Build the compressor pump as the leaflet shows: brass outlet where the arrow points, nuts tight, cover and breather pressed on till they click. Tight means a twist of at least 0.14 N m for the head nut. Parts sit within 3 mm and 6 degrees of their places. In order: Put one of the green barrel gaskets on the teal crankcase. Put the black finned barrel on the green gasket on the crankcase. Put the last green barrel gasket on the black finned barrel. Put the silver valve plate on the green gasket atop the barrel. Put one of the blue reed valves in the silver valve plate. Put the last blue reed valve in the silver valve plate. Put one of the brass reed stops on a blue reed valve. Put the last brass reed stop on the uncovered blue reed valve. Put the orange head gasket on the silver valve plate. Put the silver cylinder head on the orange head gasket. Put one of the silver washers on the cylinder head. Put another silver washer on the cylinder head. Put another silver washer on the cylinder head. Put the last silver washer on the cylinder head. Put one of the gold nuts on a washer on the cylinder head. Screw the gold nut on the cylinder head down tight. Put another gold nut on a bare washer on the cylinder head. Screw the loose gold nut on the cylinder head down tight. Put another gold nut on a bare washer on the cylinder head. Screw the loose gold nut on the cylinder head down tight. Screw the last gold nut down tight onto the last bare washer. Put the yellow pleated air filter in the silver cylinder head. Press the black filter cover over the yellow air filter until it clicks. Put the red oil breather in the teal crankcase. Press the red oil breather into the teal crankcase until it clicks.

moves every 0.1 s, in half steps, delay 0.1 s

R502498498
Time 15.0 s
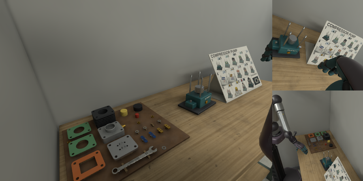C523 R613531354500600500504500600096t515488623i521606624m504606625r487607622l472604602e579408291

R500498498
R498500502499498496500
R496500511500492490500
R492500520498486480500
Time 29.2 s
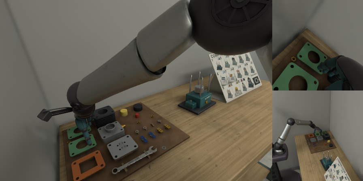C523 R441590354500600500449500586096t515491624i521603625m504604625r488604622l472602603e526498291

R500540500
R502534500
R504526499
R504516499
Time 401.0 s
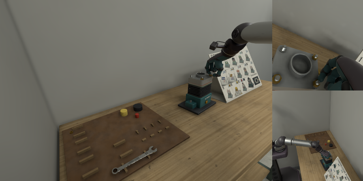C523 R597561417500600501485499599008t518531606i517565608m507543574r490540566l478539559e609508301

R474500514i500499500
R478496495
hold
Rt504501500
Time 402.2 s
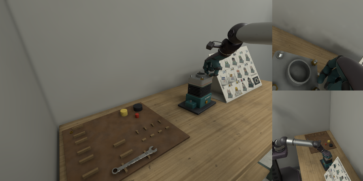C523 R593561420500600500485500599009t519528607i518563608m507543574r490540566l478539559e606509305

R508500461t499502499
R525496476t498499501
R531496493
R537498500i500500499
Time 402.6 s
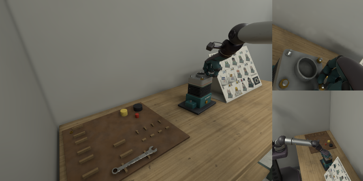C523 R592562415500600501485499599006t519532605i518563608m507543574r490540566l478539559e608506300

R534498515t499499501
R527498537
R508500535i499497499
R478500519i500499500
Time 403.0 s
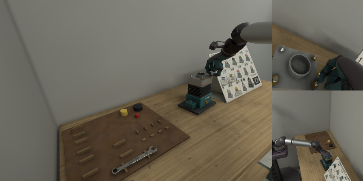C523 R597561418500600501485499599008t518531606i518564608m507543574r490540566l478539559e609509302

R467498499
R462496494
R467498479
R479498460t506502498
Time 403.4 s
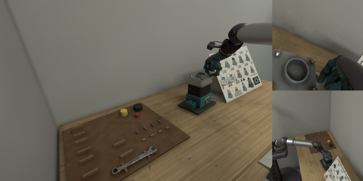C523 R595562420500600500485500599009t513529608i518563608m507543574r490540566l478539559e607510305

R495498460t508503497
R522498479t502501499
R532498495
R537500500t499500501
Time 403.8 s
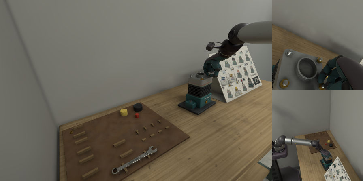C523 R592562415500600501484499599007t519531605i518564608m507543574r490540566l478539559e607506300

R536498515t499500501
R529498537e498536539
R519498539
R498500521i499501501
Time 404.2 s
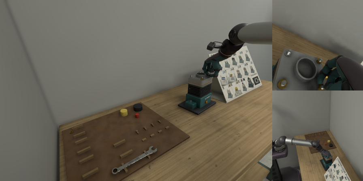C523 R594562418500600501483499599006t518531607i519562607m507543574r490540566l478539559e608509302

R469500501
R462496496
R474496492t502501499
R493498487t505501498
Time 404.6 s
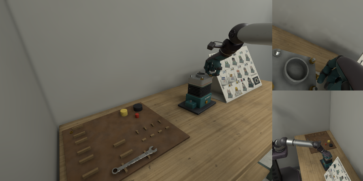C523 R595562420500600500485500599008t514530608i518563608m507543574r490540566l478539559e607510305

R501500485t507502497
R506500489t505502498
Rt501501499
Rt499500501
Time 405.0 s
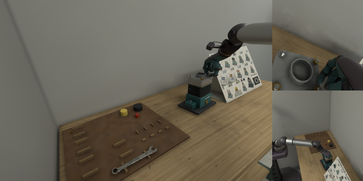C523 R593562419500600500485499599007t519531606i518563608m507543574r490540566l478539559e607509303

hold
hold
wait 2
R502496498
hold
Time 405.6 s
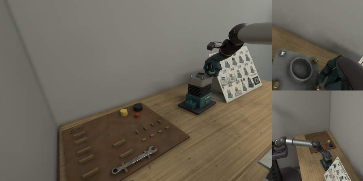C523 R594562418500600500485500599007t518531607i518563608m507543574r490540566l478539559e608509303

hold
hold
R497500497500476498500
R498500498500452498500
R498500498500432498500
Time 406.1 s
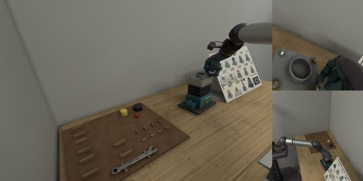C523 R594562418500600500482500598007t518531607i518563608m507543574r490540566l478539559e608509303

R500498500500426500500
R498498498500424500500
R497498497500430502500
R497500497500450502500
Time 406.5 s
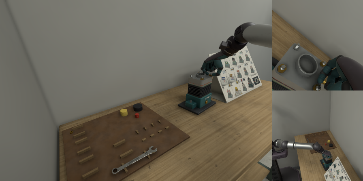C523 R594562419501600500445500583007t518531607i518563608m507543574r490540566l478539559e611520310

hold
R499498496500490500500
hold
hold
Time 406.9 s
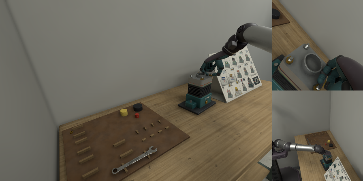C523 R594562419500600500428500569007t518531607i518563608m507543574r490540566l478539559e609526315

hold
Rt500505500i501495500
hold
Ri501494500
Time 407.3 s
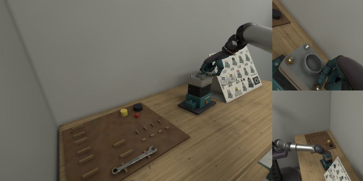C523 R594562419500600500427500569004t518533607i518561608m507543574r490540566l478539559e608526316

Rt499498500i500494500
Rt500507495i501491494m500500499r500501499
Rt502517489i504484488m500500497r500500497l501501498
Rt504525483i506479482
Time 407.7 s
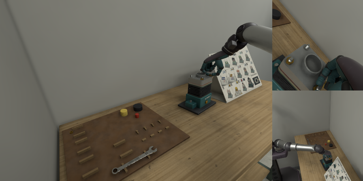C523 R594562419500600500427500569002t517533606i518557608m507543573r490540566l478539559e608526316

Rm500500497r500500497l501501497
R500498498500510500500t504526483i506476482m500500497r500500497
R500498498500524500500i506476481m500500497r500500497l500500498
R500498498500538500500m500500497r500500497l500500498
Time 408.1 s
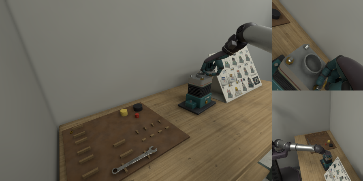C523 R594562419500600500429500570001t518534607i518558609m507544569r490540562l479540556e609526315

R500498498500546500500e518464463
R500498498500548500500m500500497r500501497l500501498
R500498498500548500500
R502498498500548500500m500500497r500501498l500501498
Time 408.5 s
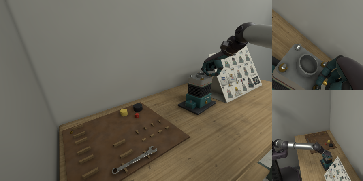C523 R594562419500600499453501588001t518534607i518557609m507544565r490541558l478541553e611518308

R502498498500548500500
R502498498500548500500
R502498498502548500500m500502499r500501499l500501499
R502498498502550500500
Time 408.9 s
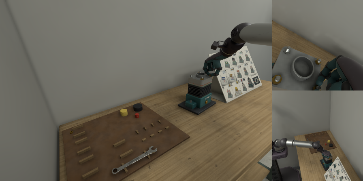C523 R594562418500600499479501598001t518534607i518557609m507544563r490541557l478542552e608511304

R501498496502550500500
R501498496500548500500r499501499
R501498496500548500500e460470496
R501498496500548498500
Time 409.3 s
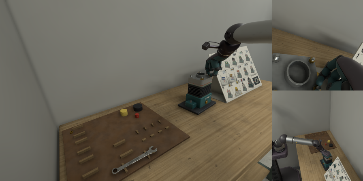C523 R594562418500600500507500600002t517534607i518558609m507546563r490542556l478542551e601504302

R501498496500548498500
R501498496500548500500
R501498496500550500500
R501498496500546500500
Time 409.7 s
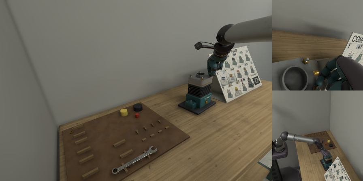C523 R594562418500600500532500595002t517534607i519558609m507546563r489543556l478542551e596501303

R501498496500542500500
R501498496500536500500
R501498496500534500500
R501498496500532498500
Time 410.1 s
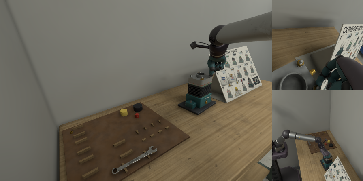C523 R594562418499600500553501585002t517534607i519558609m507546563r489543556l478542551e589499305

R501498496500532498500
R501498496500532500500
R501498496500532500500
R501498496500532500500e484510520
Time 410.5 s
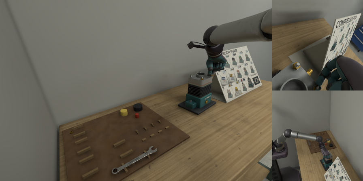C523 R594562418500600500568500573002t516534607i519558609m507546563r489543556l478542551e584499307

R501498494500532500500
R501498494500528500500
hold
hold
